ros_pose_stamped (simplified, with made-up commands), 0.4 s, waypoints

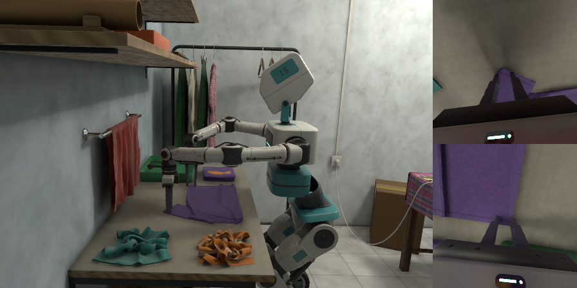R 544 -138 740, 0 0 -100, 100 4 0, 32. L 617 214 739, 0 0 -100, 3 -100 0, 32. Base. Camera 407 1674 1349, 0 -98 -20, -100 -1 3
right_pose: {position: {x: 0.5440, y: -0.1380, z: 0.7396}, orientation: {x: 0.693, y: 0.721, z: 0.000, w: 0.001}}
right_gripper: {position: 0.0325}
left_pose: {position: {x: 0.6170, y: 0.2139, z: 0.7392}, orientation: {x: -1.000, y: -0.017, z: 0.002, w: 0.001}}
left_gripper: {position: 0.0316}
base: {forward: 0.0000, left: 0.0000, turn_left: 0.000}

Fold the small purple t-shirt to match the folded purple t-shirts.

right_pose: {position: {x: 0.5410, y: -0.1378, z: 0.7363}, orientation: {x: 0.693, y: 0.721, z: 0.000, w: 0.001}}
left_pose: {position: {x: 0.6152, y: 0.2139, z: 0.7355}, orientation: {x: -1.000, y: -0.017, z: 0.001, w: 0.001}}
